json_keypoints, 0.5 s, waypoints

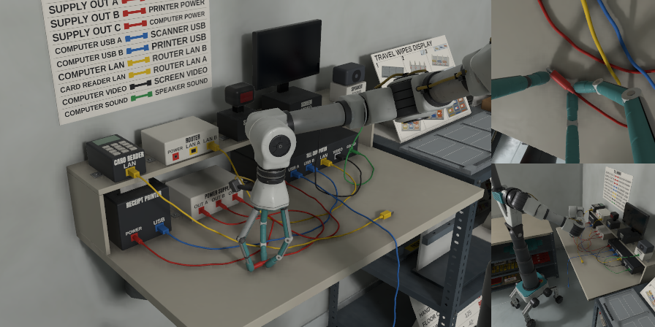R 489 -178 863, 3 5 -100, -50 -86 -6, 23, tips 0 -41 198, 8 3 200, -5 1 200. Base. Camera 107 860 1621, 35 -84 -42, -93 -38 -1
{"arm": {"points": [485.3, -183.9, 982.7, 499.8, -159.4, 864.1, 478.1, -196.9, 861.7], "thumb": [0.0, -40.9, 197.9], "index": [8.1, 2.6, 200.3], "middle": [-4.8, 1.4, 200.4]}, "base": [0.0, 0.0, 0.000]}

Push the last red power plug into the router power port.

{"arm": {"points": [485.9, -184.3, 981.4, 501.1, -157.2, 863.1, 478.0, -198.0, 860.1], "thumb": [0.0, -41.1, 199.3], "index": [2.1, 5.6, 196.2], "middle": [-6.8, 8.6, 195.8]}, "base": [0.0, 0.1, 0.000]}
